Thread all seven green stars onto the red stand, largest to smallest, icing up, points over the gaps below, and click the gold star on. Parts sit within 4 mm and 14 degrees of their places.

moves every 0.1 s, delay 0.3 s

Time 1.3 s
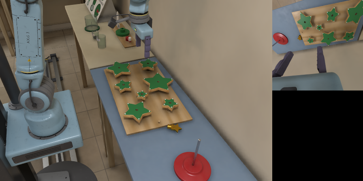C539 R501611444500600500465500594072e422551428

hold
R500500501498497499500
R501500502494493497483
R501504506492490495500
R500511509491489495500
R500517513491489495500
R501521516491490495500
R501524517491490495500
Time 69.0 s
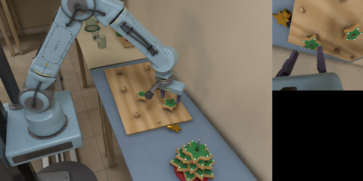C539 R527663433509599515413500549056e457564429

R501512499
R503508499
R502504499
hold
hold
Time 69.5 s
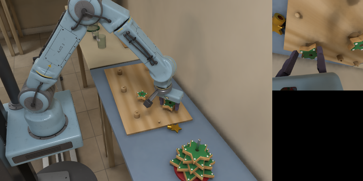C539 R527673433509598516413500549056e462567428

R500500500500500500485
hold
hold
hold
R500500500500500500496
hold
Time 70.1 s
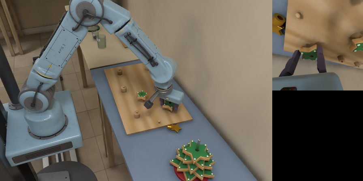C539 R527674433509598516413500549044e463568428

hold
hold
R500490498
R501481496
R502479488500499500500
R504482481500498500500
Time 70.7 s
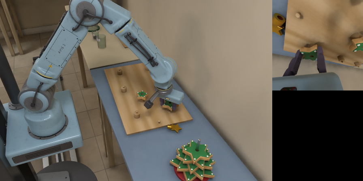C539 R527674433509598516413500549042e463568428

R504483475500498500500
R504483475500498500500
R505482473
R505482472500499500500
R505482471
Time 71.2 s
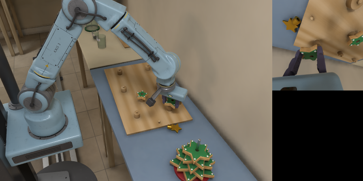C539 R528664425509598516412500547042e459565424

R505482470500499500500e499500492
R505481469500498500500
R505482470
R506483469
R506483470500499500500
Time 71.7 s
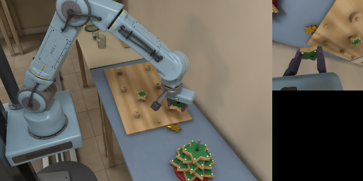C539 R531654410508598516411500545042e457564418

R505482470
R505483470500499500500
R505484470
R505484471500499500500
R505483471
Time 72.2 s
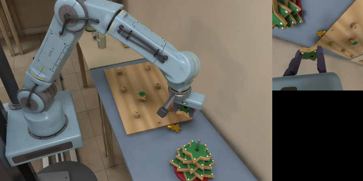C539 R534644394508598516410500543042e458565412

R505484471500499500500
R505485470500498501500
R505485470500498500500
R505487472500498500500
R504489474
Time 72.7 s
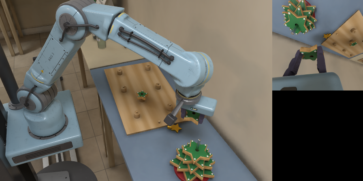C539 R536635378508598516409500542042e461569404

R503498482500499500500
R502505490500498500500
R501505495
hold
hold
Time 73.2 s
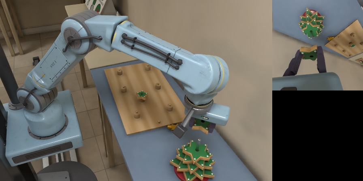C539 R539629364507598516408500539042e465574396

hold
R501511500500499500500
R501522500500498500500
R501525500
R501521500500499500500
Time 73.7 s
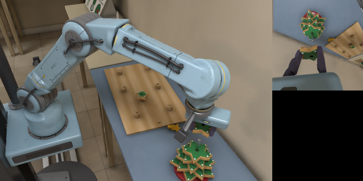C539 R539631363506598516407500537042e466575395

R500515500
R500511500
R500508500
R500507499
R500504500
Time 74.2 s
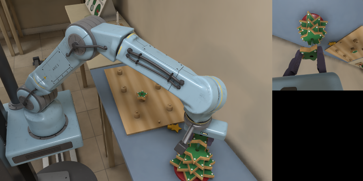C539 R539642363506598517406499535042e468577394

hold
R500500500
hold
R500502500
R500512500
R500521500
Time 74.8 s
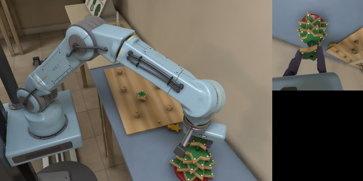C539 R539644362506598516406500535042e468577394

R500521500
R500516500
R500511500500500500500
R500509500500500500510
R500505500500500500507
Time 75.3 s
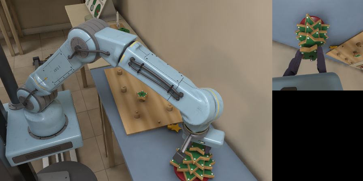C539 R539651362505598517406499535042e469579394

hold
hold
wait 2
R499491500
R498481501
R497470504500499500500
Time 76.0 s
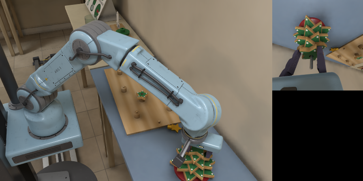C539 R540655362505598517406499535049e470580393

R496464507500498500500e492489510
R495466511500497500500
R493472516500497500500
R490478520500498500500
R488483525500498500500
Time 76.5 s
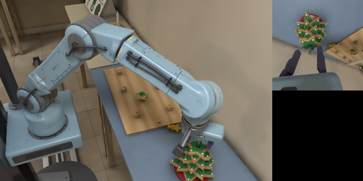C539 R538644364505598517406499534049e467576396

R487489528500497500500
R486494530
R485498531500498500500
R485501531500498500500
R485504530500498501500
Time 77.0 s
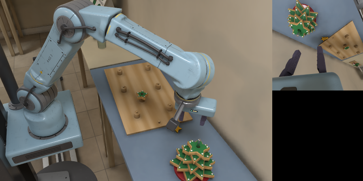C539 R533633376505598517404500529049e459568403

R485506531500498501500
R485508532500498500500
R485509532500498500500
R485510530500498500500
R486511531500498500500
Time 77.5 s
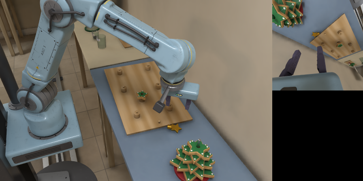C539 R524634392504598517403499526049e450561411

R485512531500498500500
R485513531500498500500
R485515531500498500500
R485515530500498500500
R486515529500498500500
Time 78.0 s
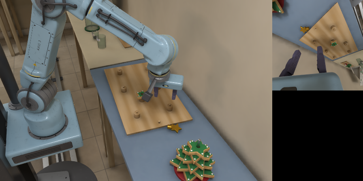C539 R516640409504599517402500522049e442557417

R486515529500498500500
R486516529500498500500
R487516527500498500500
R487517527500498500500
R487517527500498500500
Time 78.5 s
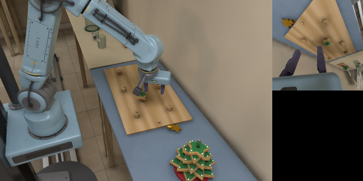C539 R508648425503599517402500519049e438555422

R488516524500497500500
R489517523500497500500
R492517516500497500500
R495516510
R498509504501499500500
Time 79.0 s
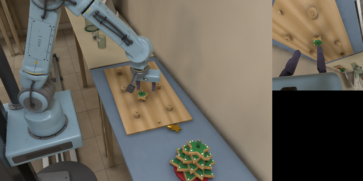C539 R502657440502599517401500514049e438555426

R499503501
hold
hold
R500511500
R500521500499500499500
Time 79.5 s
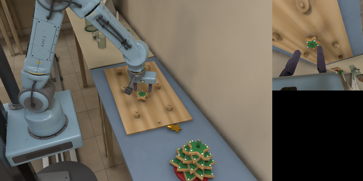C539 R499663445502598518401500511049e441556427

R500523500
R499517499
R501512499
R503509499
R503504500
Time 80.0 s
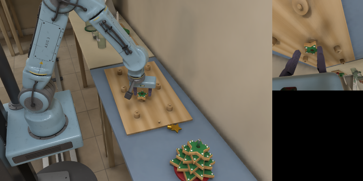C539 R499670445502599517401500511049e445558428

R501501500
hold
R500500500500501500482
hold
hold
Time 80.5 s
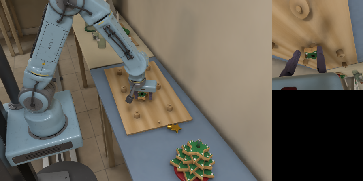C539 R500674444502599517401501511049e449560428

hold
R500500500500500500496
hold
hold
R500492499500501500500
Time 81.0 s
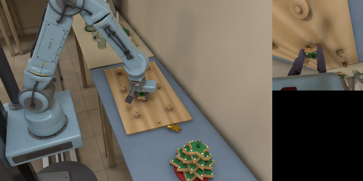C539 R500674444503599517401501512034e449560428

R501484497500503500500
R504481491500507500500
R509484485500511500500
R512486479500512500500
R513485475500510500500
